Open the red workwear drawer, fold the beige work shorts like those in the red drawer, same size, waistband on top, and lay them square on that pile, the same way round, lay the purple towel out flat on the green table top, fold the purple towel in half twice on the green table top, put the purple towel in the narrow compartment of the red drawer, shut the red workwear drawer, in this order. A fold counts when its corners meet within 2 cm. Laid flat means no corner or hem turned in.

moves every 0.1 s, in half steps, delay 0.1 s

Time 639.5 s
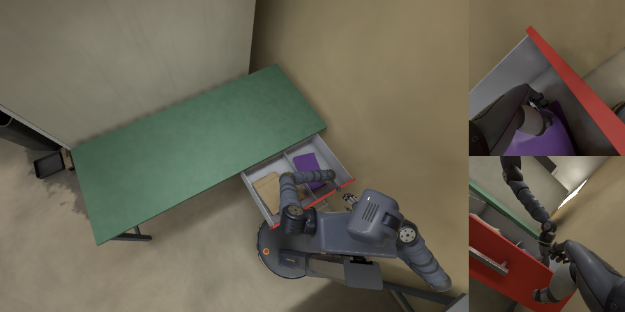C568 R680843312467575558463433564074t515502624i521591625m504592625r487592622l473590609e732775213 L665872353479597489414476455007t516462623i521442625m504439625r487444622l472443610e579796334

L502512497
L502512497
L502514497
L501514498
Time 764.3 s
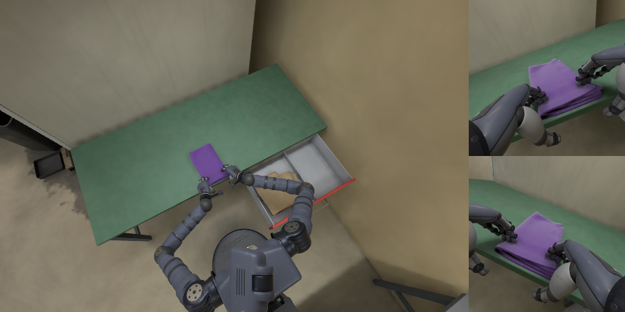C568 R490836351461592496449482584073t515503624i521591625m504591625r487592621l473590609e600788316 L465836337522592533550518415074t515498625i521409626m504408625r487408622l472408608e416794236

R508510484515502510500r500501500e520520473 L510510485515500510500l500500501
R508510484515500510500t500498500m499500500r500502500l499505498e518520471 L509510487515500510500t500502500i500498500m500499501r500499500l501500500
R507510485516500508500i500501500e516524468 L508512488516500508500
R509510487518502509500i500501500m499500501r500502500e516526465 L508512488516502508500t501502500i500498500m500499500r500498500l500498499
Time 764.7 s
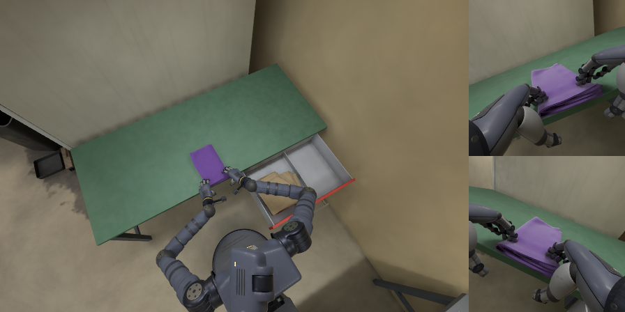C568 R491837349455589507451469582077t515501624i521592625m504594625r487594621l473591609e604793310 L467838334516589543548531418079t514500625i521407626m504405626r487407622l473407608e418798232

R507510485517502511500i500501500e513526461 L508510488516502508500l499497499e505514482
R506510487515500510500t500499500i500501500l500504498 L506510487515500510500t500501500l499497499
R507510490515500510500m500498500 L507510490515500510500
R507512490515502510500i500501500 L505510492516500508500i500499500r500499500
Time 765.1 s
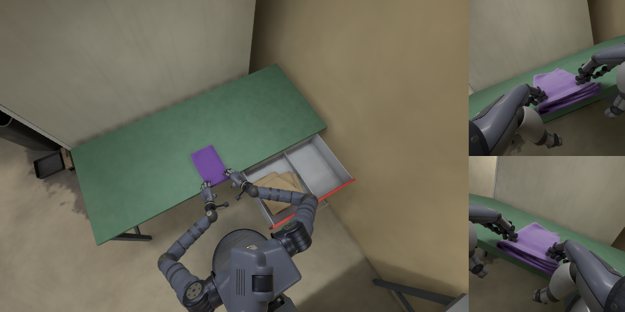C568 R493839346448584517455456577079t515500624i521593625m504595626r487595621l473591608e607798302 L468839332510584553545544422082t515501625i521405626m504403625r487405622l472404606e420801227

R505510489515502510500 L505510492516500508500m499502500
R505510489517500511500t500499500i500501500m500498500r501500500l499505498 L507510490516500508500t500501500
R504510491517500511500 L505510492515500510500
R505510492515502510500i500501500 L504512491515502510500i500499500r500499500
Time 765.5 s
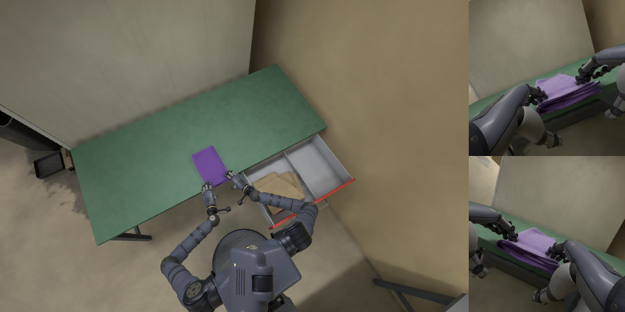C568 R493841345443577527459444572080t514499624i521594625m504595625r488596621l473594608e607805290 L469841331505578563541556428083t515502625i521404626m504403625r487404622l472404606e423805223

R504508491517502511500 L503510492518502509500m500502500
R504510491518500509500t501499500i500501500m500499500r499501500e482540421 L504512493516500508500t500501500
R501506491517500511500e467544407 L504510493516500508500
R502510494515500510500l499503499 L504510493516500508500m500501500r500499500l500499500
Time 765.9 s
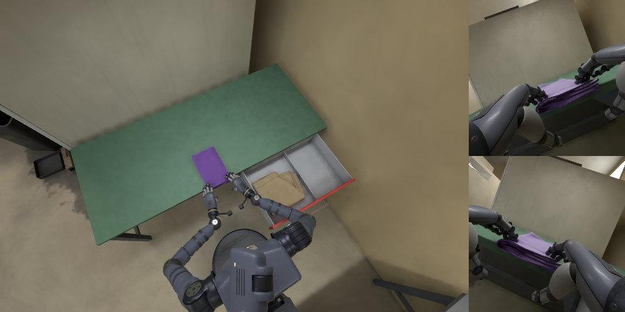C568 R494842343437569536464432564082t515498624i521595625m504595625r487596621l473594607e603814274 L469843329500569572537567435085t515503625i521403626m504403625r487404622l472404606e425808221

R503512495513502506500e420546370 L503508495515500507500
R506512494509502504500e403536373 L502508497510500507500l500499500
R506510494506502502500m500499500e421520408 L501504498507500504500m500502501
R504506498505502503500m500499500e451508451
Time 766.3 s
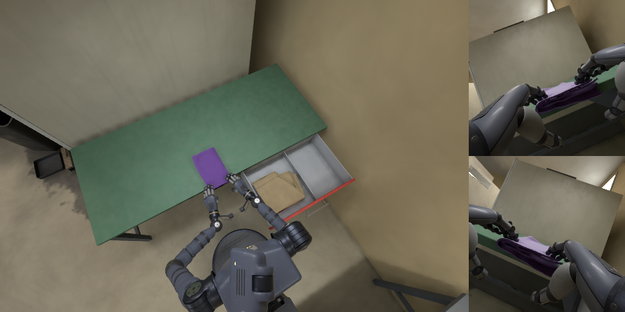C568 R495843342435563542466427559083t515498624i521596625m504596625r487597621l472597606e586821250 L470844329497563578533574441085t515503625i521403626m504402625r487403622l472403606e427810220

Re479502481 L500502500
L500502500500500500500m501503500
R502500501r501499500
hold
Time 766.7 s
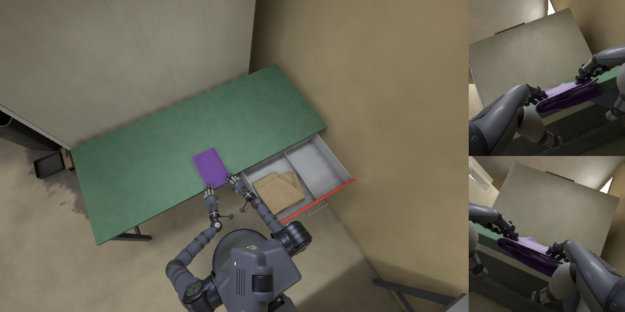C568 R495844342435562543467426558083t515498624i521596625m504597625r487597621l472597606e584821247 L470844328497562578533574442085t515503625i521403626m504403626r487403622l472403606e427810220

hold
R500500500500500500500t500499500i500501500r500500501 L501500503i500499500
R500498500t500498500i500502500m500499500r500501501l500501499 L499498502t500501500m499501500r501499500l500498499
R500496500m499500500 L499494502502500501500
R500492500502500501500t500497500i500503500m499502500r500503500l500503499 L500490500t500502500i500498500m499499500r500497500l500497498
